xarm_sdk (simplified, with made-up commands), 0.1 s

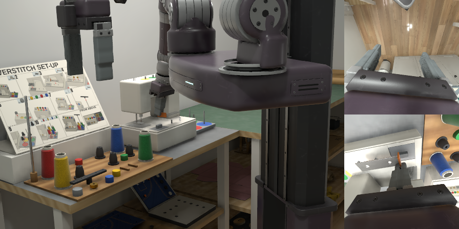R 36 -682 148, 14 -20 -97, 80 59 -1, 2. L 373 181 433, 0 0 -100, -40 92 0, 94. Base. Camera 451 1006 537, -26 -94 -23, -96 27 -3
right.set_servo_cartesian([36.0, -682.3, 148.4, -179.6, 13.8, 126.6])
right.set_gripper_position(16)
left.set_servo_cartesian([372.8, 180.6, 433.2, 179.9, -0.1, -156.6])
left.set_gripper_position(850)
base.move(0.0, 0.0, 0.0)

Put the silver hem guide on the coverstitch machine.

right.set_servo_cartesian([8.1, -713.7, 136.1, -180.3, 16.5, 126.4])
right.set_gripper_position(0)
left.set_servo_cartesian([372.9, 180.6, 433.1, 179.9, -0.1, -156.6])
